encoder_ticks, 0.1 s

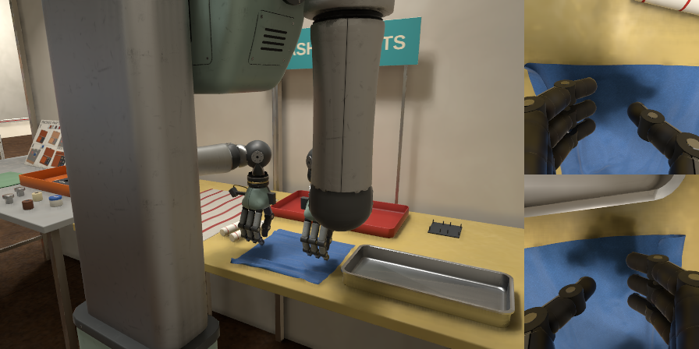R joints -1 0 -23 94 -33 -92 -124, 401 -51 854, 2 -1 -100, -100 0 -2, 30, tips 0 -25 145, 23 23 147, 0 23 147, -23 23 146. L joints -7 -2 -5 99 -50 -93 -126, 391 138 854, 1 0 -100, 100 -1 1, 30, tips 0 25 145, 23 -23 147, 0 -23 146, -23 -23 147. Torso joints 935. Base. Camera -428 -439 1281, 80 55 -24, 56 -83 -2
2032,2051,1786,3118,1678,1001,633,30,0,-25,145,23,23,147,0,23,147,-23,23,146,1971,2030,1996,3176,1475,990,613,30,0,25,145,23,-23,147,0,-23,146,-23,-23,147,935,0,0,2048

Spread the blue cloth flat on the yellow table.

2053,2058,1755,3058,1689,1041,653,30,0,-25,145,23,23,147,0,23,147,-23,22,146,1991,2069,1930,3121,1501,1041,661,31,0,25,145,23,-23,146,0,-24,146,-23,-23,147,935,0,0,2048
